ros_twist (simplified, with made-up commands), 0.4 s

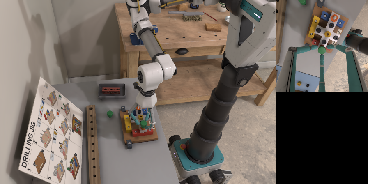R 433 53 104, 0 0 -100, -98 21 0, 36, tips 0 -25 199, 21 12 199, -21 12 200. Camera 660 639 944, -21 -67 -72, -97 25 5

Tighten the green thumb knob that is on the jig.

twist: {linear: {x: 0.001, y: 0.002, z: 0.002}, angular: {x: 0.00, y: 0.00, z: 2.21}}
gripper: {position: 0.033}
thumb: {thumb_x: 0.000, thumb_y: 0.004, thumb_z: 0.002}
index: {index_x: -0.003, index_y: -0.001, index_z: 0.000}
middle: {middle_x: 0.007, middle_y: -0.005, middle_z: 0.000}
